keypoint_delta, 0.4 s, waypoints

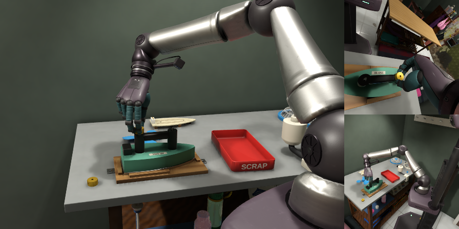R -88 297 760, -1 100 1, -28 1 -96, 17, tips 14 30 124, 23 62 125, 6 61 125, -10 43 56, -22 42 50. Base. Camera 426, 0 32 95, 100 -1 0

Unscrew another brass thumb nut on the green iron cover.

R500499502482501503522500491t500496500i500503500m500504500r500499501l501499501 B500500500
